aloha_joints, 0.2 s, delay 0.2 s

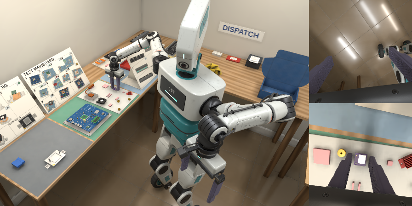R joints 84 119 -111 96 -90 64 -54, 157 -645 25, 0 0 -100, -51 86 0, 38. L joints 1 134 7 91 135 -96 6, 362 447 415, 0 0 -100, 0 -100 0, 128. Torso joints 386. Base. Camera 767 748 1146, -44 -63 -64, -84 54 5
[0.024, 2.343, 0.125, 1.584, 2.350, -1.674, 0.098, 1.00, 1.469, 2.069, -1.939, 1.675, -1.565, 1.115, -0.939, 0.30, 0.386, 0.000, 0.000, 0.000]

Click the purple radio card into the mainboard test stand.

[0.024, 2.343, 0.125, 1.584, 2.350, -1.673, 0.098, 1.00, 1.468, 2.067, -1.941, 1.674, -1.564, 1.112, -0.939, 0.00, 0.386, 0.000, 0.000, 0.000]
